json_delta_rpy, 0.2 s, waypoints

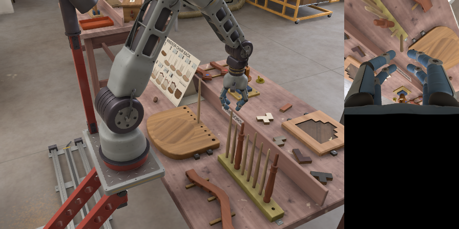R 662 53 308, 3 3 -100, -76 65 0, 24, tips 19 -20 146, 18 20 147, -18 20 146, -18 -20 146. Base. Camera -4 -823 1012, 34 75 -57, 91 -42 -2

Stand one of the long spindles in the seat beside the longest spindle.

{"arm": {"position": {"x": -1.3, "y": 0.6, "z": -30.0}, "rotation": {"roll": 0.0, "pitch": 0.1, "yaw": 0.0}, "thumb": {"thumb_x": 0.0, "thumb_y": -0.1, "thumb_z": -0.1}, "index": {"index_x": 0.0, "index_y": 0.3, "index_z": 0.0}, "middle": {"middle_x": 0.0, "middle_y": -0.8, "middle_z": -0.2}, "ring": {"ring_x": 0.0, "ring_y": -0.1, "ring_z": 0.0}}, "base": {"forward": 0.0, "left": -0.1, "turn_left": 0.0}}
